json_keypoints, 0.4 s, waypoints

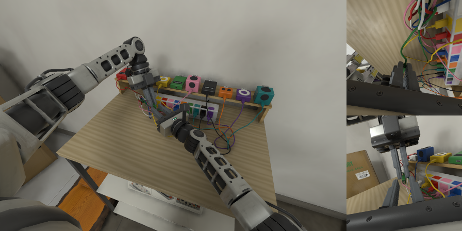R 508 287 123, 43 90 0, 90 -43 0, 24. L 522 316 134, -18 -38 -91, 90 -43 0, 7. Base. Head 25 42. Camera 116 36 505, 67 31 -67, 42 -91 0
{"right": {"points": [456.3, 178.5, 122.8, 488.2, 296.2, 123.3, 527.8, 277.3, 123.4]}, "left": {"points": [544.5, 362.3, 242.6, 534.4, 310.6, 133.9, 510.2, 322.2, 134.0]}, "base": [0.0, 0.0, 0.000], "head": [0.435, 0.734]}

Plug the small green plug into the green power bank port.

{"right": {"points": [458.1, 182.6, 123.1, 490.2, 300.3, 123.4, 529.8, 281.3, 123.4]}, "left": {"points": [544.5, 361.9, 242.6, 531.3, 311.6, 134.0, 513.3, 320.3, 134.0]}}
